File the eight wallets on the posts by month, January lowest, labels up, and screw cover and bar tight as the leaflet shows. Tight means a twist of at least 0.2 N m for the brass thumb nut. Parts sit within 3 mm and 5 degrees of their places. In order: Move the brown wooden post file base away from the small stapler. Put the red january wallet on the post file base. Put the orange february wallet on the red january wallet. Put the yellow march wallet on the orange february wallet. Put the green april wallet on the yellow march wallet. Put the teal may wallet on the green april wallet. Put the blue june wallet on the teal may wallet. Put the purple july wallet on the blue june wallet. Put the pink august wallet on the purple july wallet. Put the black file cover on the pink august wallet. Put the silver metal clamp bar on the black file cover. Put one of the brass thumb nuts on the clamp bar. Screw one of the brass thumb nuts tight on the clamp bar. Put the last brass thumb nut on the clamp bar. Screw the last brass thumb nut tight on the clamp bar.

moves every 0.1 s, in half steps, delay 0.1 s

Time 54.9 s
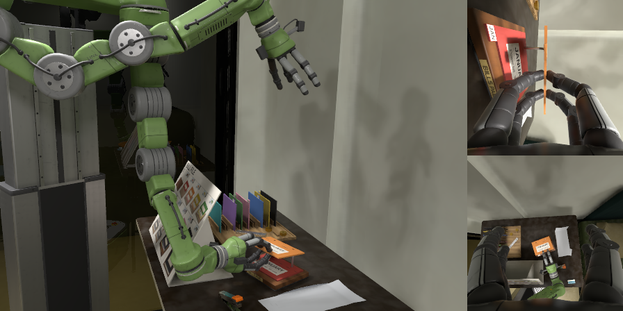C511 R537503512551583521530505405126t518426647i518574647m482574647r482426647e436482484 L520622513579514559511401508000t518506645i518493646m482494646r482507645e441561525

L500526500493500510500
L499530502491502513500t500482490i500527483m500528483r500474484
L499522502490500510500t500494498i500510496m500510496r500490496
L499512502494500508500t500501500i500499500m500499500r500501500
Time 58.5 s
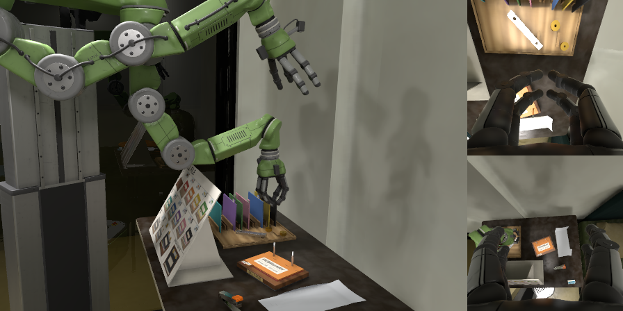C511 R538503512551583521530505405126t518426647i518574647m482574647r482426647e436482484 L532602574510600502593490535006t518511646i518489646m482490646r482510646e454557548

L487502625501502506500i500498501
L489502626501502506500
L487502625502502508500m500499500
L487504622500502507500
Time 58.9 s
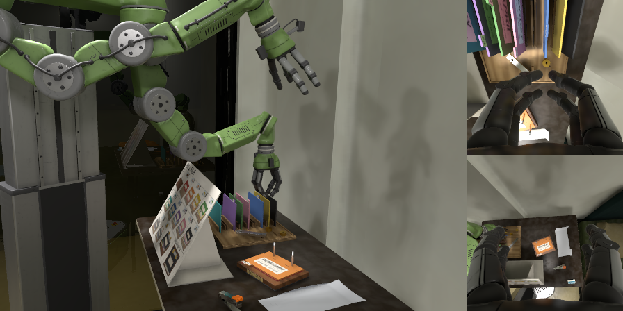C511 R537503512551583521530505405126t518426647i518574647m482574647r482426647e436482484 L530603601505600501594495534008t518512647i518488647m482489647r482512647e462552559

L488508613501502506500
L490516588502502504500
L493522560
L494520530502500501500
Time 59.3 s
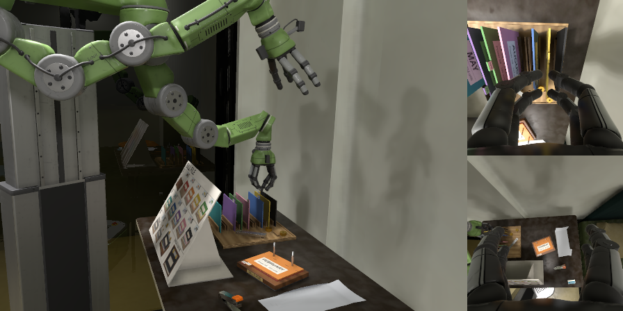C511 R537503512551583521530505405126t518426647i518574647m482574647r482426647e436482484 L527605625501600499595500532008t518512647i518488647m482488647r482512647e469545573

L496516509
L498510499
hold
L498498499
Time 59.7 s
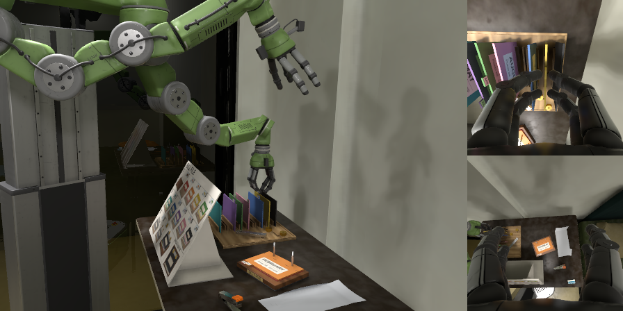C511 R537503512551583521530505405126t518426647i518574647m482574647r482426647e436482484 L527609629500600499595500532008t518512647i518488647m482488647r482512647e470543576

hold
L497500501
L498508499
L498518496
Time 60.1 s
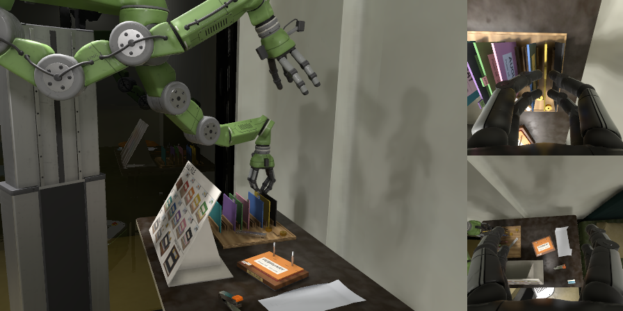C511 R537503512551583521530505405126t518426647i518574647m482574647r482426647e436482484 L527610629500600500595500532008t518512647i518488647m482488647r482512647e470543576

L499522494
L498522496t500496500i500503500m500503500r500497500
L497516501t500494500i500505500m500505500r500495500
L497508501t500494500i500505500r500495500
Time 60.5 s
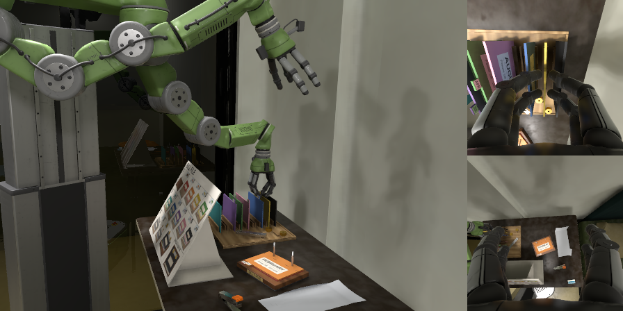C511 R537503512551583521530505405126t518426647i518574647m482574647r482426647e436482484 L527614628500600500595500532007t518512647i518488647m482488647r482511647e471543576

Lt500495500i500505500m500505500r500495500
L496500499502500501500t500494498i500508497m500507497r500493497
Lt500485491i500522488m500521488r500479488
L497502498500500500500t500476485i500534477m500533478r500468478
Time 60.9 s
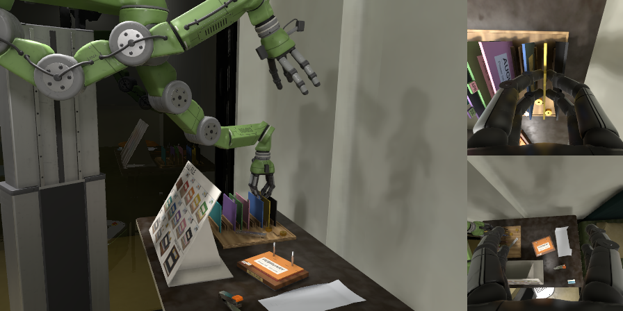C511 R537503512551583521530505405126t518426647i518574647m482574647r482426647e436482484 L527615629500600500595500532000t518507648i518491648m482491647r482508647e471543576

Lt500474483i500536474m500535475r500466475
L496498499t500475484m500535476r500467477
L497492498i500535476m500534477
L497482493
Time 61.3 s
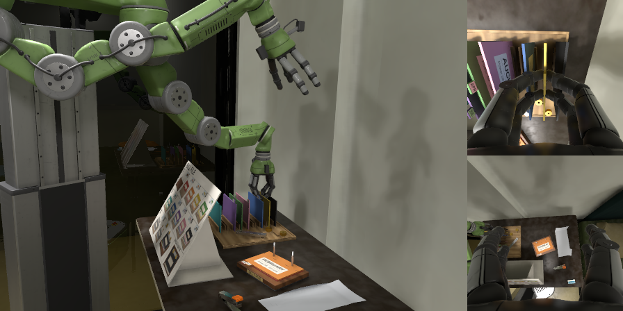C511 R537503512551583521530505405126t518426647i518574647m482574647r482426647e436482484 L527616628500600500595500532000t518506646i518493646m482493646r482506645e471543576

L504470481
L509462465
L516460441501500498500
L521460420501500496500
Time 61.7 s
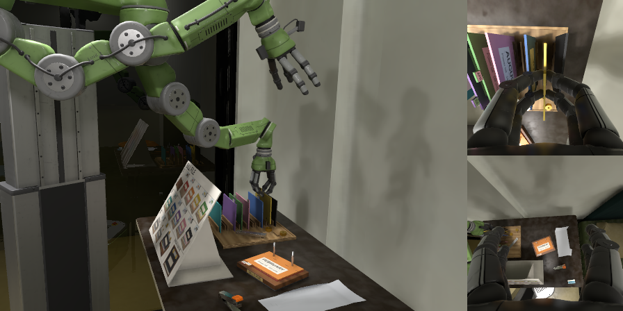C511 R537503512551583521530505405126t518426647i518574647m482574647r482426647e436482484 L529610625500600501595500532000t518505646i518493646m482493646r482506645e470545573

L521466398502500489500
L522474387504500483500
L518478379506500480500
L512478377506500480500
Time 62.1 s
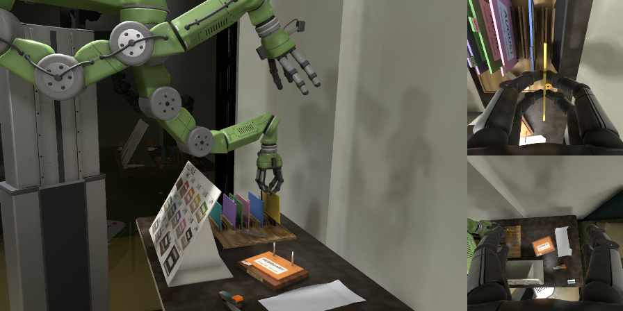C511 R538503512551584521530505405126t518426647i518574647m482574647r482426647e436482484 L535603601509599504594490532000t518505646i518493646m482493646r482506645e461553557

L506480378504498483500
L504482377502498487500
L503484376502496489500
L503486376501496491500
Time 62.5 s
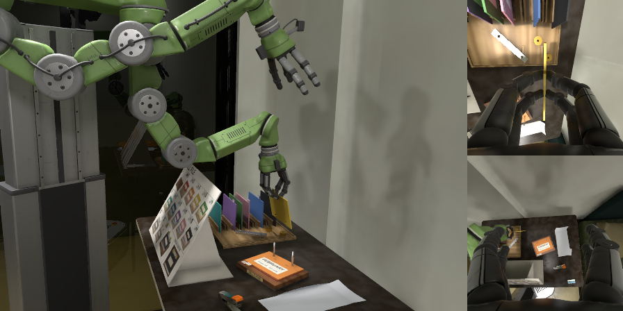C511 R537503512551583521530505405126t518426647i518574647m482574647r482426647e436482484 L537599578520598509592479532000t518505646i518493646m482493646r482506645e454557548

L502486377502496489500
L498488380505494486500
L494494382508490478500
L492500385512486472500
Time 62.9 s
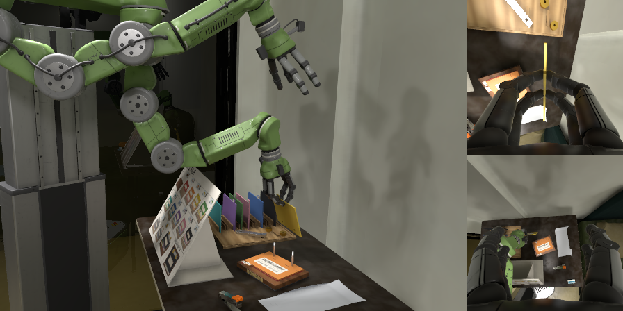C511 R538503512551584521530505405126t518426647i518574647m482574647r482426647e436482484 L538596552527595513589470535000t518505646i518493646m482493646r482506645e446558541

L488508390517484465500
L483514394519482458500
L478520405522484454500
L469528418523486455500
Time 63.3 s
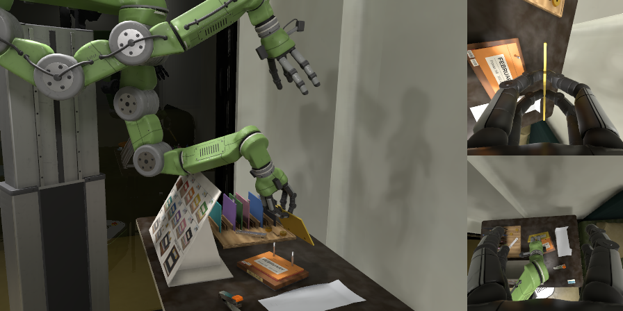C511 R537503512551583521530505405126t518426647i518574647m482574647r482426647e436482484 L536598529547583529573445539000t518505646i518493646m482493646r482506645e436561538

L460536434525486457500
L453542448525488457500
L446544463528490456500
L441544476529494457500
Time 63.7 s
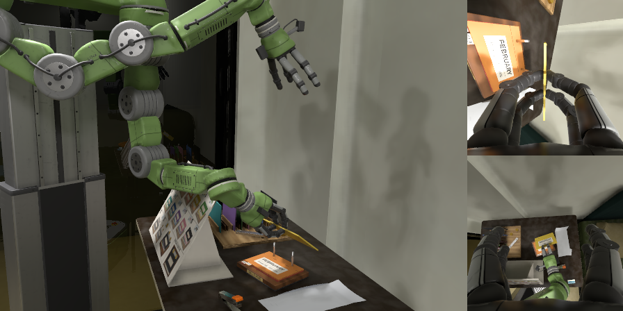C511 R537503512551583521530505405126t518426647i518574647m482574647r482426647e436482484 L529605514566557549547418532000t518505646i518493646m482493646r482506645e434562538

L440544493527498460500
L445544506524500465500
L455542513518500474500i500536475r500468478
L467536513512500482500
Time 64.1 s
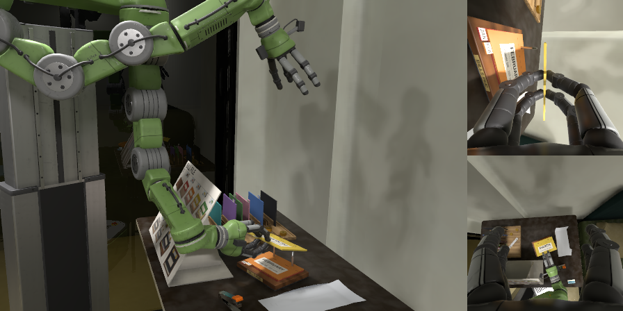C511 R537503512551583521530505405126t518426647i518574647m482574647r482426647e436482484 L517613512577524559519403514000t518505646i518493646m482493646r482506645e435563534

L480526511508500491500
L494516505
L499506502
hold
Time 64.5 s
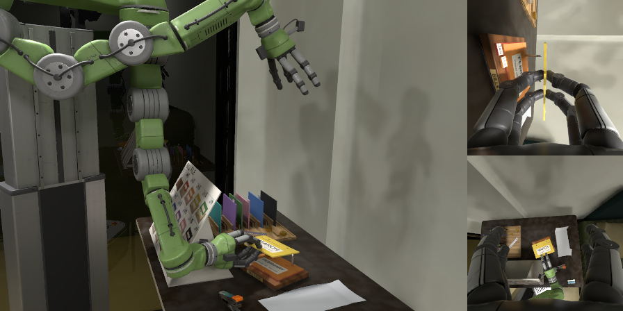C511 R537503512551583521530505405126t518426647i518574647m482574647r482426647e436482484 L513619514579513560511401507000t518505646i518493646m482493646r482506645e437563530

hold
hold
L502500504
L510502507
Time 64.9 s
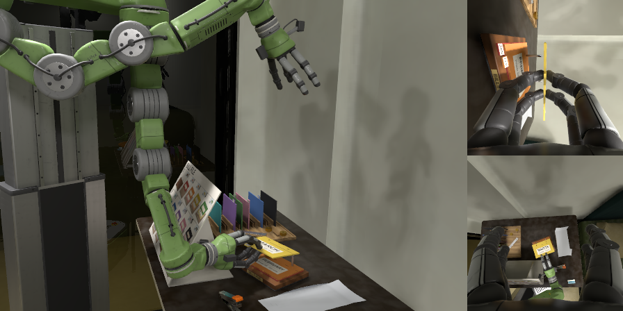C511 R537503512551583521530505405126t518426647i518574647m482574647r482426647e436482484 L513620514579513560511401507000t518505646i518493646m482493646r482506645e437563530

L516502511
L515504513500502500500
L509506511
L502506504
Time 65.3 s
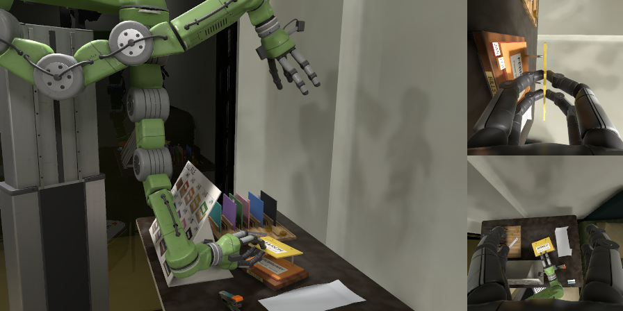C511 R537503512551583521530505405126t518426647i518574647m482574647r482426647e436482484 L517621516579514560512401507000t518505646i518493646m482493646r482506645e438563530

L500510500497500501500
L499518502495500504500
L499524502493500510500
L500526500490500515500t500481489i500529482m500527484r500475485
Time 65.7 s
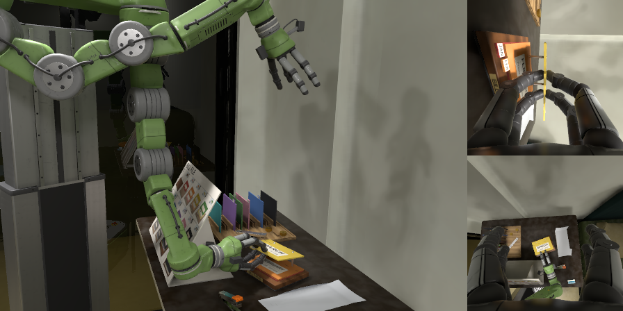C511 R537503512551583521530505405126t518426647i518574647m482574647r482426647e436482484 L517624517579515560513401509000t518505646i518493646m482493646r482506645e438562529

L500518500491500513500t500493497i500511495m500510496r500491496
L499510502t500501500i500499500m500499500r500501500
L499504502498502503500t500501500i500499500
Lt500501500i500499500m500498500r500501500
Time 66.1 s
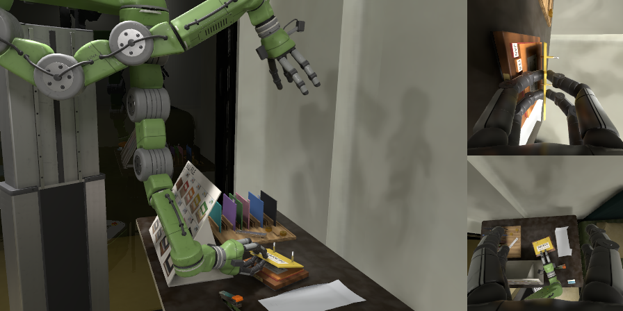C511 R537503512551583521530505405126t518426647i518574647m482574647r482426647e436482484 L518628517577525559521403514000t518507647i518492647m482492646r482508646e438563530

Lt500502499i500499499r500501499
Lt500504499i500496499m500496499r500503499
hold
Lt500502500m500498500r500502500
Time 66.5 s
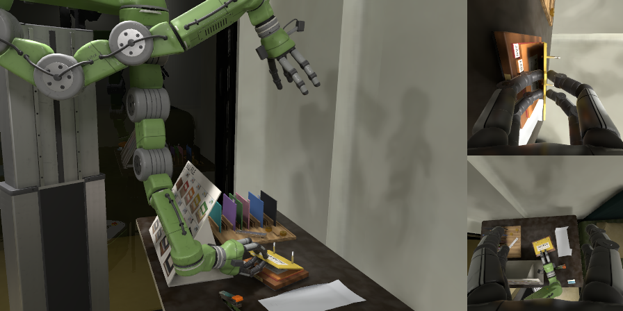C511 R537503512551583521530505405126t518426647i518574647m482574647r482426647e436482484 L518629517577526558522403514005t518510646i518489646m482490646r482509646e438563531

Li500499500
Li500501500
hold
hold
hold
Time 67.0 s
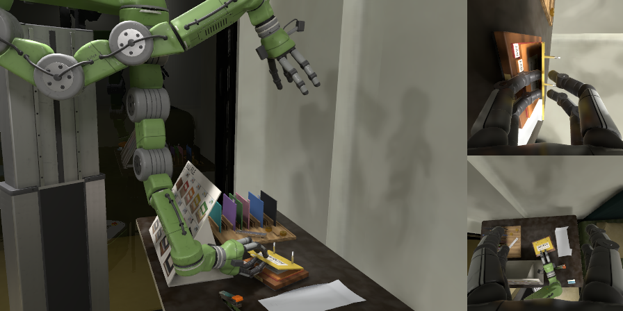C511 R537503512551583521530505405126t518426647i518574647m482574647r482426647e436482484 L518629517577526558522403514009t518512646i518487646m482487646r482511645e438563531

Lm500501500
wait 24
L497500501494498505500
L499500502489496512500
L501500503482496522500
